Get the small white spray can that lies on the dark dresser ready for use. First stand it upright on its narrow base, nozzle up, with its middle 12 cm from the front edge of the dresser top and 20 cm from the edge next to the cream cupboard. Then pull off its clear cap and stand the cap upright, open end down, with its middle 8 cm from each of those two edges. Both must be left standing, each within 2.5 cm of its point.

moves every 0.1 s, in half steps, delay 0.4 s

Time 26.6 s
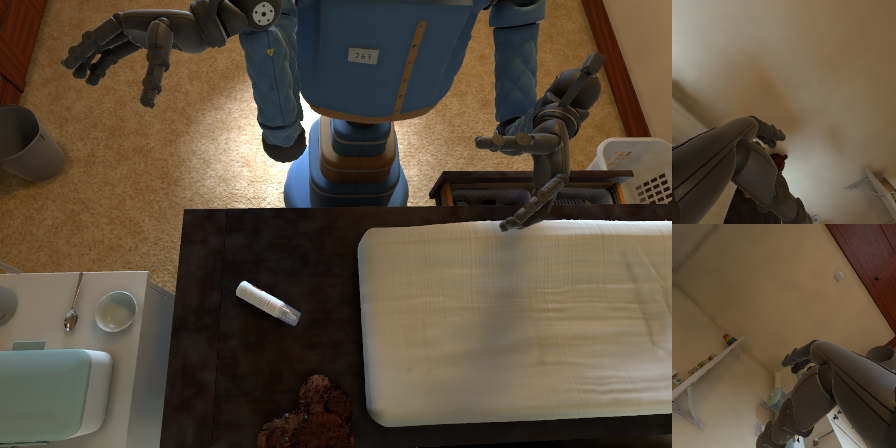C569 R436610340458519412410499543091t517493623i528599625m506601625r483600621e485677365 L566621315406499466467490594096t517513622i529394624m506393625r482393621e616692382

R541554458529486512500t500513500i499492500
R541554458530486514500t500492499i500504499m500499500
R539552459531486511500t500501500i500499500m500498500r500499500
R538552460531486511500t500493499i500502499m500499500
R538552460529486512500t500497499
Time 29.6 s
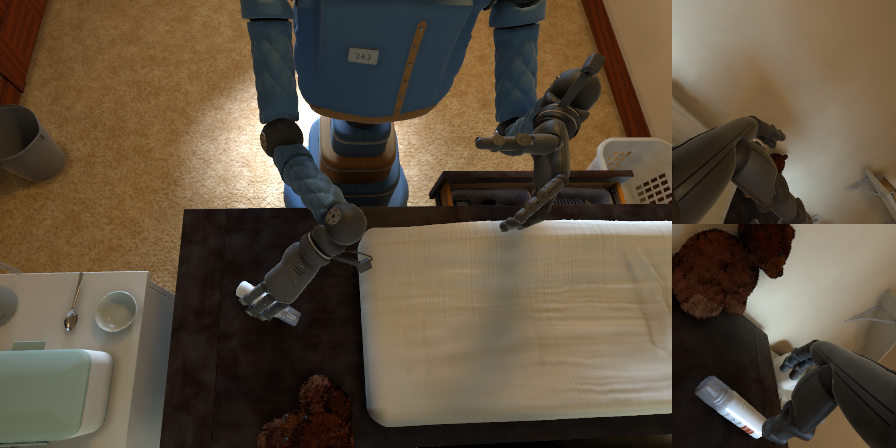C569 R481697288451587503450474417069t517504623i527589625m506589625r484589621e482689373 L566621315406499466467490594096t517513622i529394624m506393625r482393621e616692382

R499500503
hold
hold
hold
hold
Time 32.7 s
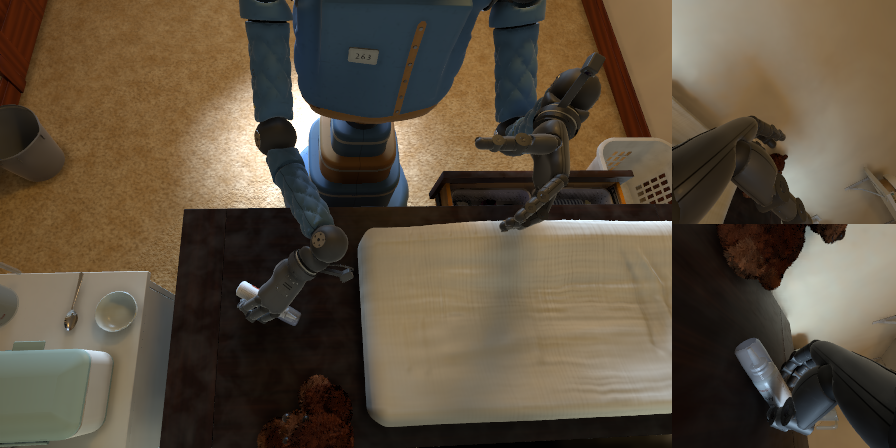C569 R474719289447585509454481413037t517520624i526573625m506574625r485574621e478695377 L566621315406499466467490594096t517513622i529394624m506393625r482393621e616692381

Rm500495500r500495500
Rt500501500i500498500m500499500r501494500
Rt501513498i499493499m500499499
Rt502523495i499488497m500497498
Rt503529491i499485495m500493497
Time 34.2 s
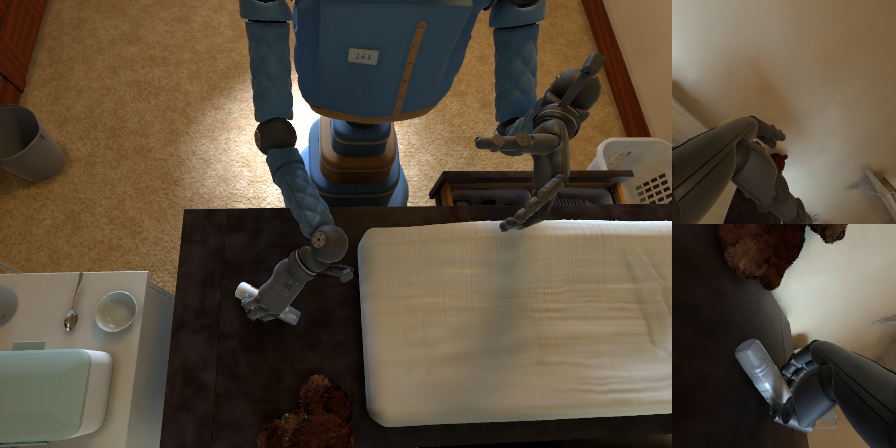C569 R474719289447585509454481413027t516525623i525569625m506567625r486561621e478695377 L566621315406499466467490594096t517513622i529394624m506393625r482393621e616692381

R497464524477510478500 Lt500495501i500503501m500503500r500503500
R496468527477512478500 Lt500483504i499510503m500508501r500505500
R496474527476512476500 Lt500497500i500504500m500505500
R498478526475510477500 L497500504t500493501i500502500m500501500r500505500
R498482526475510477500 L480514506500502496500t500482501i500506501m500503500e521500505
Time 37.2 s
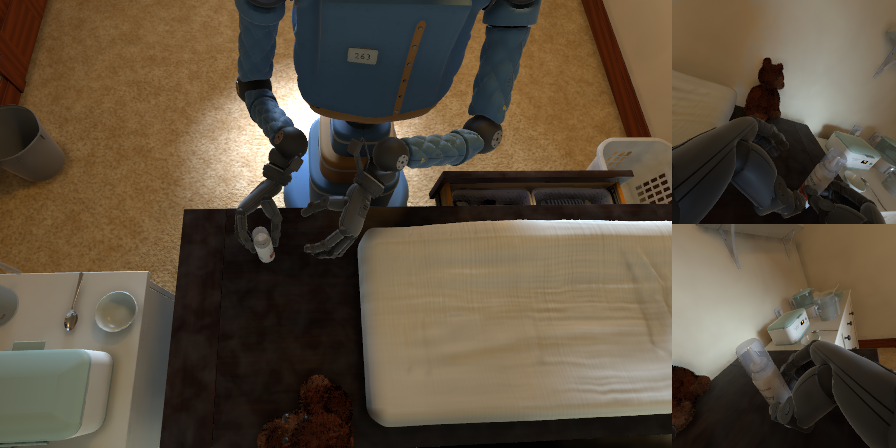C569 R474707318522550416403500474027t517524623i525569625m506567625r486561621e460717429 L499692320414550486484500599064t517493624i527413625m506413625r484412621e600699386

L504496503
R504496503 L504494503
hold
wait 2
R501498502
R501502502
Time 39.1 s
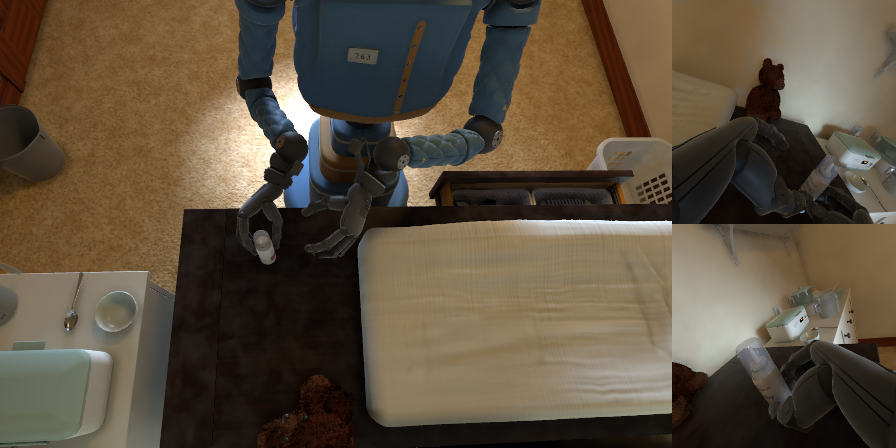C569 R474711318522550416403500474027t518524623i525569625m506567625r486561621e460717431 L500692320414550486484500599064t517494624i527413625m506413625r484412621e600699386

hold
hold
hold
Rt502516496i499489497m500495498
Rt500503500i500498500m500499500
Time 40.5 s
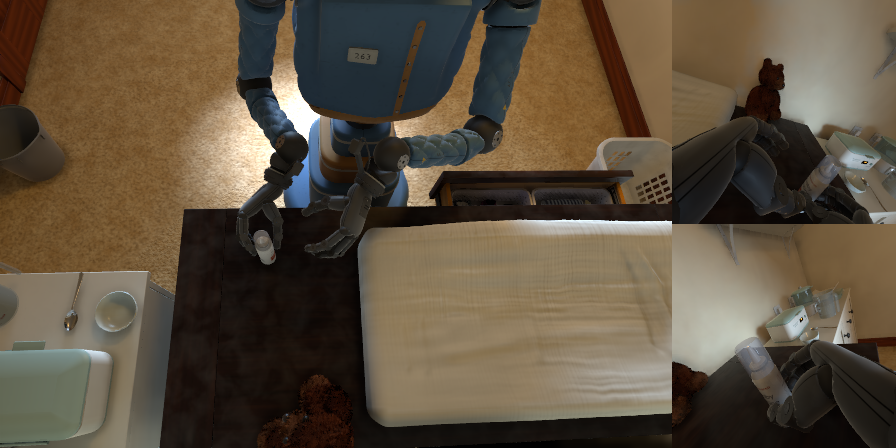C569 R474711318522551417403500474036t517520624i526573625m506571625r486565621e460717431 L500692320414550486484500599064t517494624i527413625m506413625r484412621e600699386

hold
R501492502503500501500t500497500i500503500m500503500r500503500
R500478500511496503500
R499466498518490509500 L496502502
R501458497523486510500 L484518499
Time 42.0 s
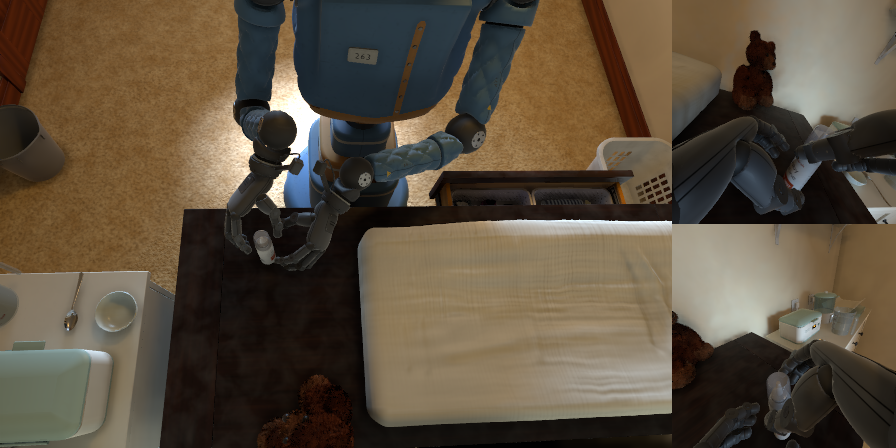C569 R474694316527580446411499455051t517513624i527580625m506580625r484580621e461712406 L482708317414550486484500599059t517491624i527416625m506415624r484415621e589696385

hold
L502496504
hold
Rt500505500i500495500m500495500r500495500 Lt500496500i500504500m500504500r500504500
Rt500506500 Lt500495500i500505500m500505500r500505500
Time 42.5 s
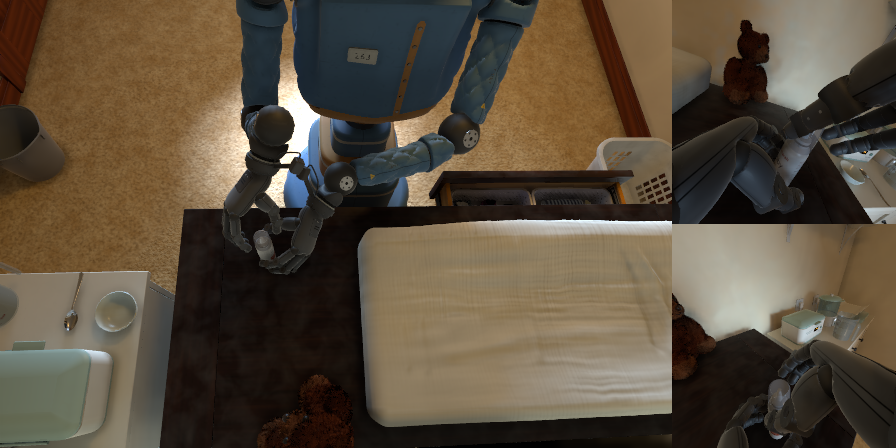C569 R474691316527584453413500451051t517513624i527580625m506580625r484580621e466710399 L475710316414550486484500599053t517488624i527419625m506418625r484418621e583691381

Ri500495500m500495500r500495500 Lm500505500
Rt500505500i499493500m500495500r500495500 Lt500496500i500505500m500505500r500505500
Rt500505500i499493500m500495500r500495500 Lt500496500i500505500m500505500r500505500
Ri499493500m500495500r500495500 Lt500496500i500505500m500505500r500505500
Rt500505500i499492500m500495500r500495500 Lt500496500i500505500m500505500r500505500
Rt500505500i499492500m500495500r500495500 Lt500495500i500505500m500505500r500505500
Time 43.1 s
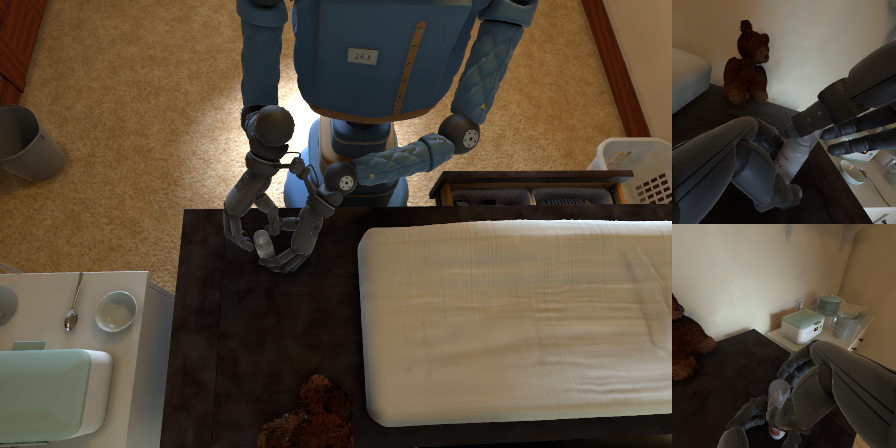C569 R474691316527584453413500451040t517519624i526574625m506574625r485575621e466710399 L475710316415550486484500599043t517483624i526424625m506424625r485423621e583691381

Rt500506500i499492500m500495500r500495500 Lt500495500i499505500m500505500r500505500
Rt500500499i500498499m500495500r500495500 Lt500500499i499505500m500499500r500505500
Rt500507498i499493498m500499499r501492500 Lt500495499i500503499m500502499r500505500
Rt502521494i499486495m500496498 Lt501481495i499509497m500505498
Rt503535488i498480493m500493497 Lt503467490i499516495m500510497
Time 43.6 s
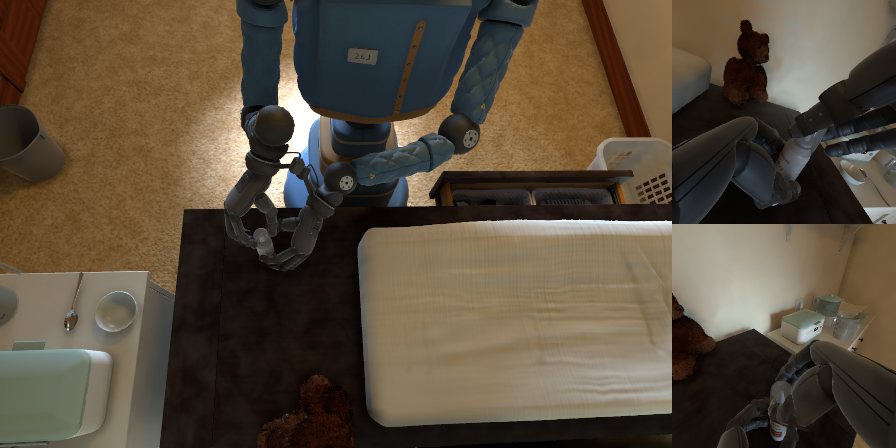C569 R474691316527584453413500451027t517523624i525565626m506567625r486567621e466710399 L475710316415550486484500599031t517478624i526431625m506430625r485431621e583691381

Rt505538485i498478491m500490496 Lt504463487i498519494m500510497r500505498
R501494502i498477491r500499500 L503498501m500511497r500506498
R501490502501500502500t505536486m500489496 L503502501i498520493m500512496
R501486502 L503506501t504465486r500505499e503492494
R501478502 L505508502e506490490
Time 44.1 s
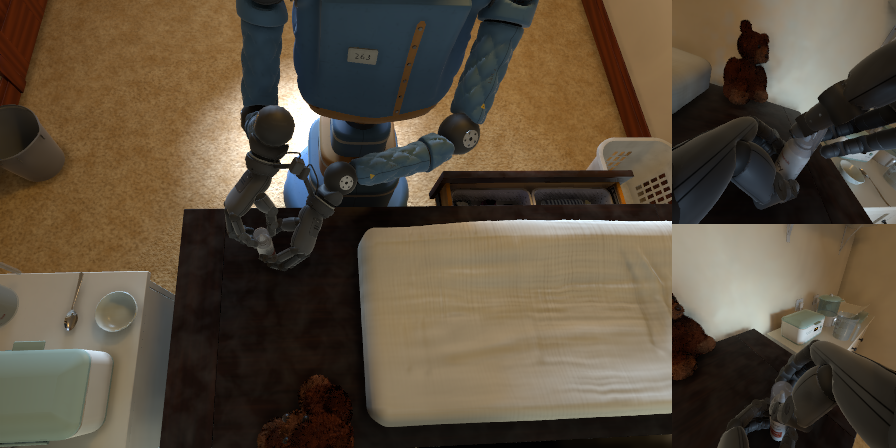C569 R474691316527584453413500451023t516525623i525564625m506567625r486559621e466710399 L475710316415550486484500599028t516476623i525433625m506431624r486435621e583691381

R501472502 L507510501e505492493
R502466504
R502474504
R501472502
R501470502
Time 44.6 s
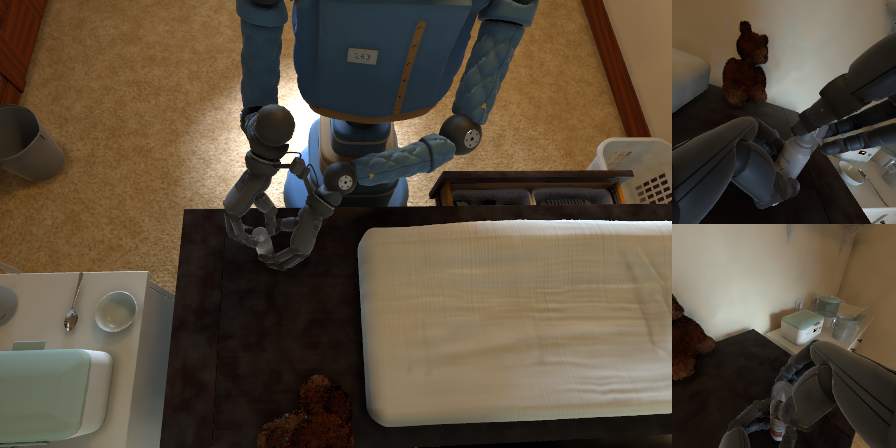C569 R474687316526585453413500451023t515526623i525564625m506567625r486558621e466708396 L475710316414549486484501599027t518476623i525433624m506431624r486436621e583689379

R501470502e513488477 L503506501e502496495
R503472501e526492480 L503502501e503490489
R503476501t507535486m500488495e536494486 L505500502e503488489
R502484504e534496491 L504498503e503490492
R502490504e519498497
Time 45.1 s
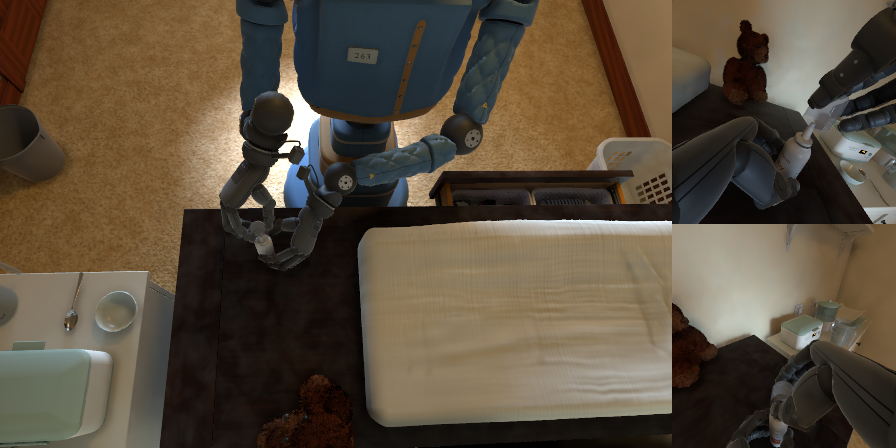C569 R474680316526585454413500451023t515526623i525564625m506567625r486558621e468705391 L475710316414549486484501599027t517476623i525433624m506431624r486436621e583689379

hold
hold
hold
R474498511500504500500e497504504 Lt501478494i499512497m500507498r500503499
R448500521500510500500e494508510 Lt500496500i500502500m500501500r500501500
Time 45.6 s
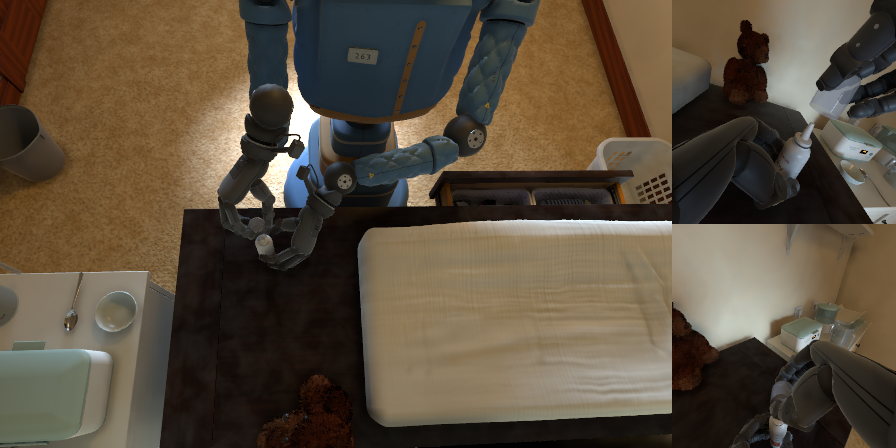C569 R474676316526585454413500451023t516526623i525564625m506567625r486558621e474704388 L475710316415550486484501599027t517476623i525433624m506431624r486436621e584687377

R432512525500520500500e487512518 Lt500501500i500499500m500499500r500499500
R428528526503528501500 Lt500501500i500499500m500498500r500498500
R434542525503534501500 Lt500501500i500498500m500498500r500497500
R443554521503536501500 L505498502t500502500i500498500m500497500r500497500
R453568518504534503500t507535486i498476490 L518492504t500507500i501492500m500493500r499490500e519492490
R461576516504532503500 L533484507t500512499i501488500m500488500r499487500e539482480
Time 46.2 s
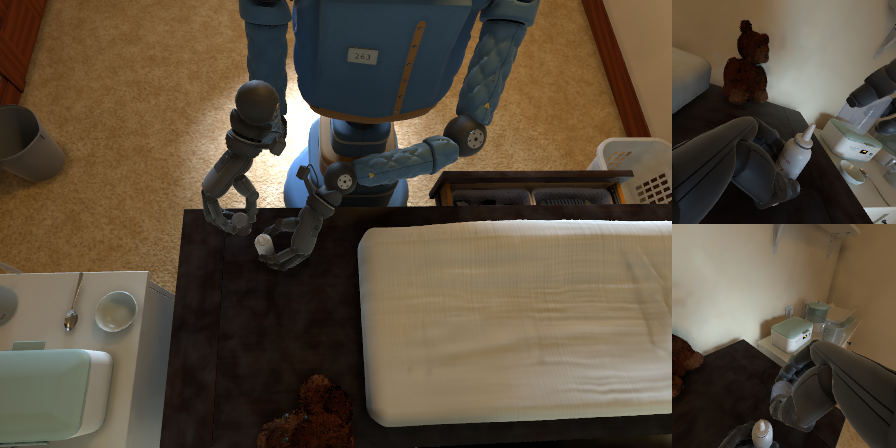C569 R462679320521585451408500461023t516526623i525564625m506567625r486558621e471707393 L475710316415550486484500599031t517478624i525431625m506430625r486436621e584687377

R472578512503526501500 L548476509t500514500i501485500m500485500r499486501e555478476
R482576509500520500500 L556468511m500490500r499486500e561482479
R489568506500512500500 L558460512e562484485
R494558505501508502500 L556456511t500501500e561480486
R497546504 L549454511i500499500e554470483
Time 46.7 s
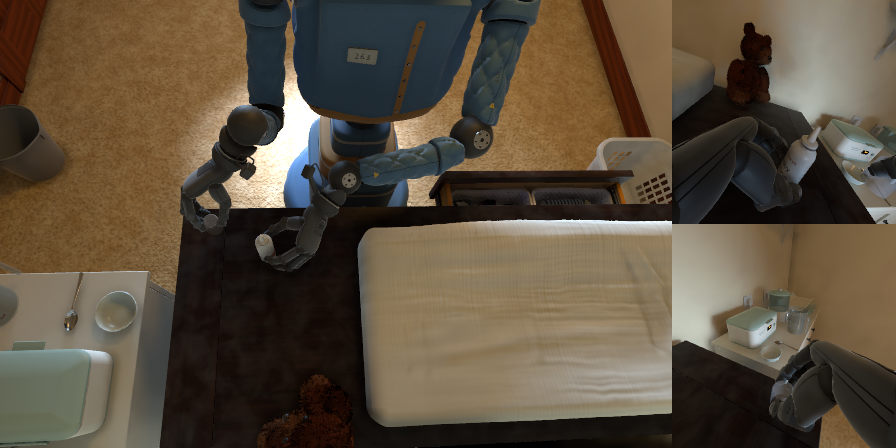C569 R447698325504587450400500492023t517526623i525564625m506567624r486558621e471713407 L480709317415550485484500599049t517487624i526422625m506420625r485424621e592684373

R501538502 L541458510e544472486
R501526502 L535460506e536478490
R501516502 L528466506e529482494
L515480503
R502500504 L504492503
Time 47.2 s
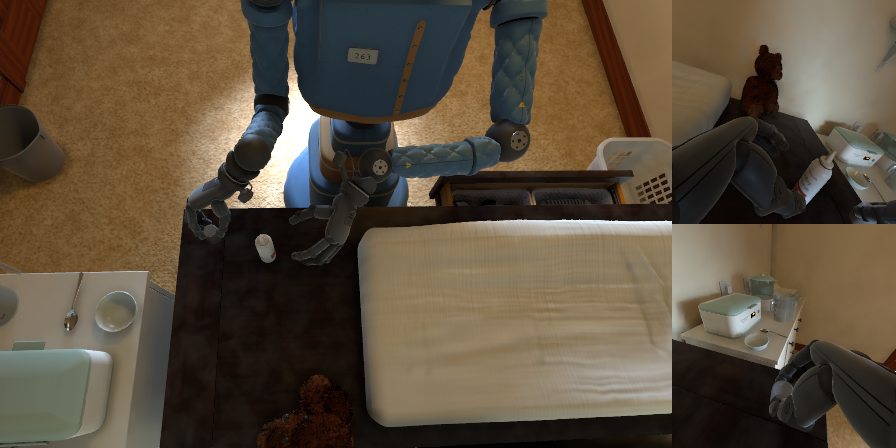C569 R444715326499587450400500501023t517526623i525564625m506567624r486558621e473716417 L495698319415550486484500599064t517494624i527413625m506413625r484413621e608678369

L501498502
hold
Rt504527491i498482494m500491497
Rt501510498i499494498m500497499
Rt500499500i500501500m500501500r500501500
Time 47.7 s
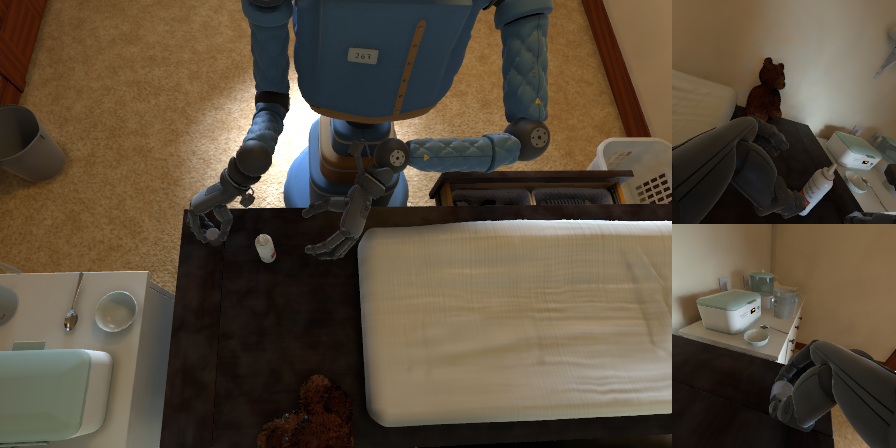C569 R444718326499587450400500501023t517526623i525564625m506567624r486558621e473717418 L500693320414550486484500599064t517494624i527413625m506413625r484413621e612676369

Rt500499500i500501500m500501500r500502500
Rt500498500i500501500m500502500r500503500
Rt500498500i500502500m500502500r500503500
Rt500495500i501506500m500506500r499507500
Rt500491500i501513499m500511500r499513500
Rt500493500i501510499m500508500
Rt500496500m500504500r499509500
Ri500501500r499509500
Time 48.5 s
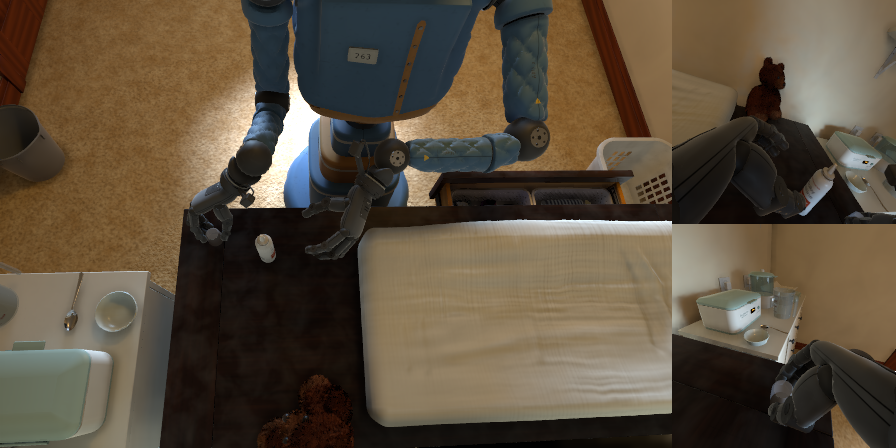C569 R444719326500587451400500501030t517522624i525567626m506570625r486561621e473717418 L500693320414550486484500599064t517494624i527413625m506413625r484413621e612676369

Rt500501500m500499500r499508500
R501494502t500499500i500501500m500501500r499509499
R500478504t500493500i501507500m500507500r499513499
R501460511t500491500i501509500m500510500r499510500
R501444520t500492500m500508500r500504500
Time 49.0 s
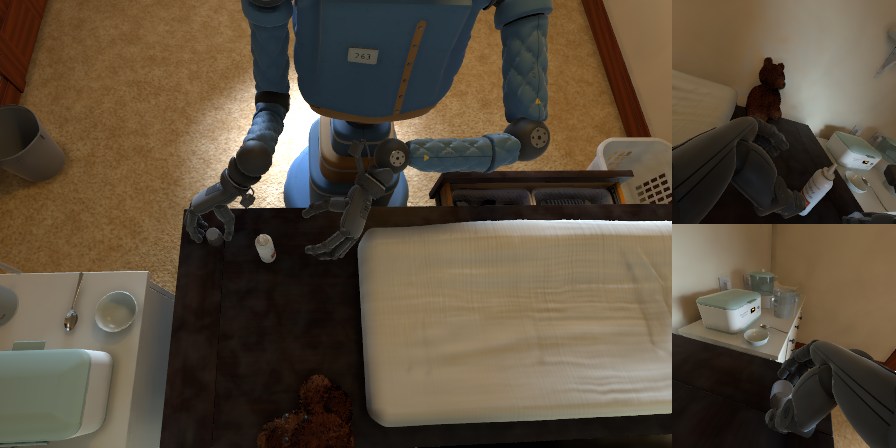C569 R444719326499587451400500501047t517515624i526578625m506578625r485576621e473717418 L500693320414550486484500599064t517494624i527413625m506413625r484413621e612676369

R501436529
R502434538r500498500
R502438542
R501446545
R500456543
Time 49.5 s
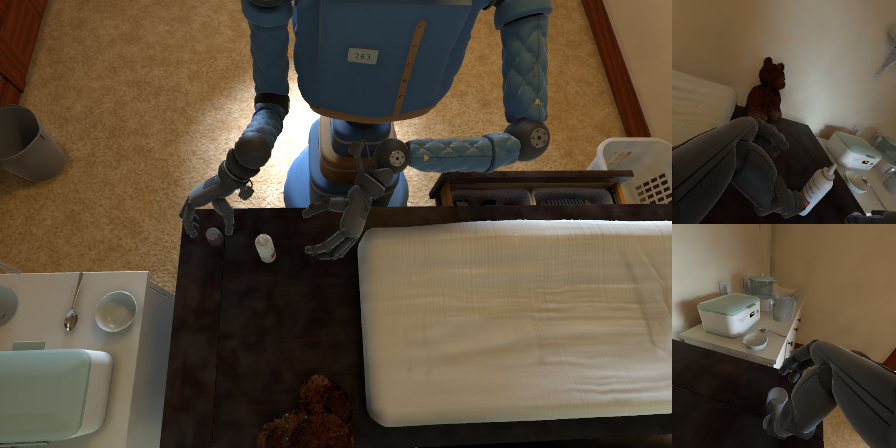C569 R444709329499587450400500501063t517507624i527586625m506587625r484589621e472716415 L500693320414550486484500599064t517494624i527413625m506413625r484413621e612676369

R501464540
R502472533e509498491
R501484520e514500493
Re509500495
hold
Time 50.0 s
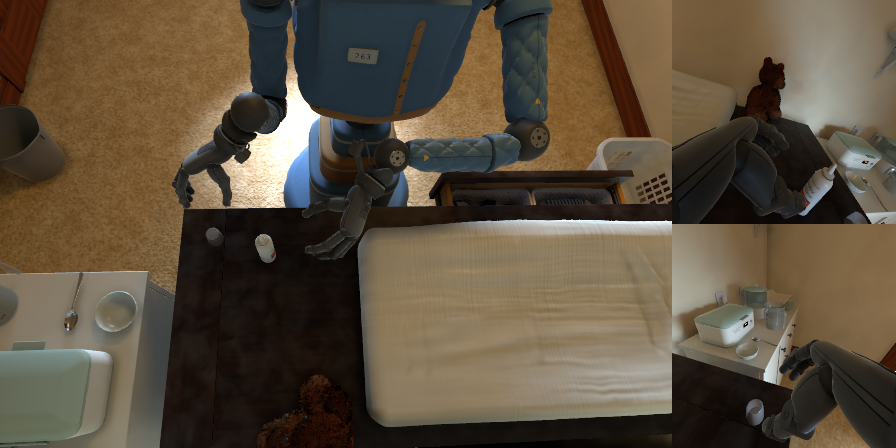C569 R444695340499587450400500501064t517506624i527587625m506587625r484588621e471715412 L500693320414550486484500599064t517494624i527413625m506413625r484413621e612676369

hold
hold
hold
hold
hold
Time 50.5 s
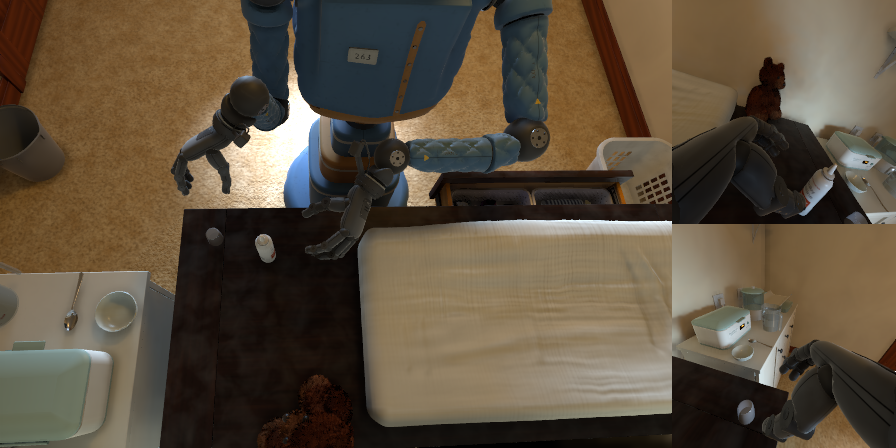C569 R444692343499587451400500501064t517506624i527587625m506587625r484588621e473715412 L500693320414550486484500599064t517494624i527413625m506413625r484413621e612676369

hold
hold
hold
hold
hold
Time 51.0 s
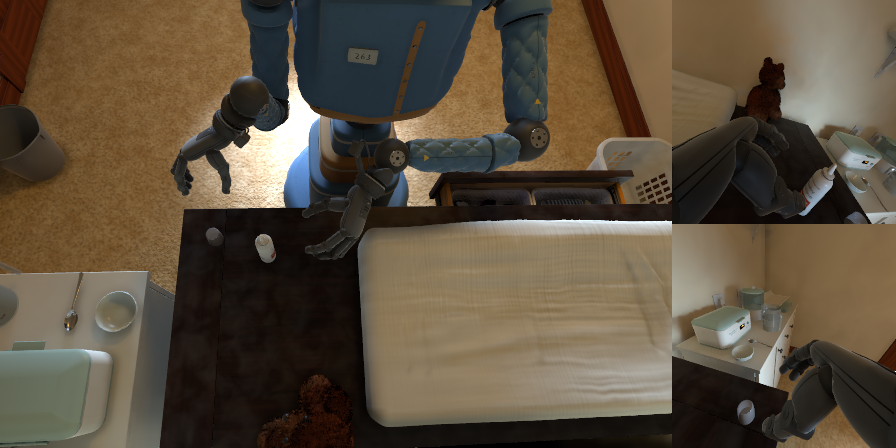C569 R444693343499587451400500501064t517506624i527587625m506587625r484588621e473715412 L500693320414550486484500599064t517494624i527413625m506413625r484413621e612676369

hold
hold
hold
hold
hold
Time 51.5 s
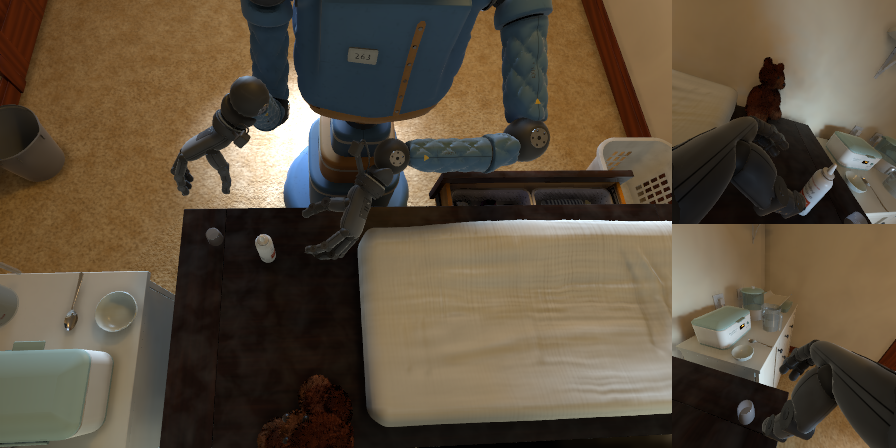C569 R444693343499587451400500501064t517506624i527587625m506587625r484588621e473715412 L500693320414550486484500599064t517494624i527413625m506413625r484413621e612676369

done
